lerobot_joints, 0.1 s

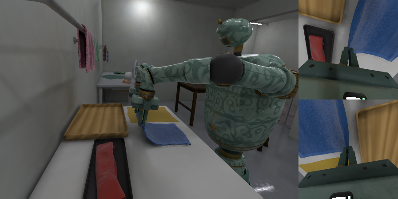R joints 87 22 -73 85 113 -119 9, 560 -93 103, 11 3 -99, 99 0 11, 5. L joints 109 17 -107 80 123 -88 -2, 566 66 102, 11 -3 -99, -99 -1 -11, 5. Torso joints 297. Base. Camera 693 702 386, -23 -94 -26, -97 22 6
{"right_j1.pos": 87.1, "right_j2.pos": 21.8, "right_j3.pos": -73.5, "right_j4.pos": 84.7, "right_j5.pos": 113.2, "right_j6.pos": -118.6, "right_j7.pos": 9.4, "right_grip.pos": 5, "left_j1.pos": 109.1, "left_j2.pos": 16.8, "left_j3.pos": -106.8, "left_j4.pos": 80.2, "left_j5.pos": 123.1, "left_j6.pos": -87.8, "left_j7.pos": -2.0, "left_grip.pos": 5, "t1.pos": 297.0, "forward.pos": 0.0, "left.pos": 0.0, "turn_left.pos": 0.0}

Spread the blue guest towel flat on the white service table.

{"right_j1.pos": 89.7, "right_j2.pos": 21.6, "right_j3.pos": -71.6, "right_j4.pos": 85.3, "right_j5.pos": 114.2, "right_j6.pos": -120.9, "right_j7.pos": 10.8, "right_grip.pos": 5, "left_j1.pos": 112.4, "left_j2.pos": 17.4, "left_j3.pos": -105.8, "left_j4.pos": 81.1, "left_j5.pos": 123.9, "left_j6.pos": -89.1, "left_j7.pos": -1.2, "left_grip.pos": 6, "t1.pos": 297.3, "forward.pos": 0.0, "left.pos": -0.1, "turn_left.pos": 0.0}
